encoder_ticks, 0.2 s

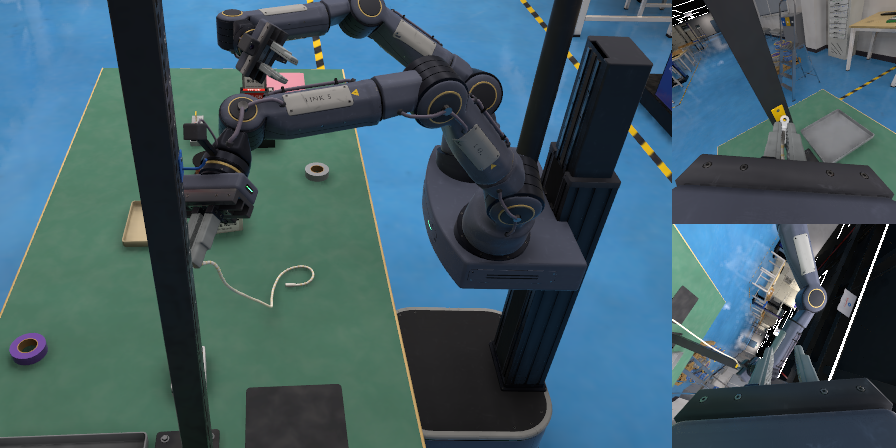R joints -5 59 30 44 49 95 -34, 511 96 417, -53 85 4, -47 -33 81, 30. L joints 0 37 -24 51 -67 59 -125, 619 587 376, 24 88 -42, 86 -39 -34, 7. Torso joints 478. Camera 468 1257 975, -5 -78 -62, -100 2 5
1987,2716,2394,2546,2600,3124,1661,30,2044,2473,1778,2625,1282,2717,629,7,478

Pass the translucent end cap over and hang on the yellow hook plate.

1987,2716,2394,2546,2600,3124,1661,30,2048,2475,1774,2630,1277,2707,638,0,478
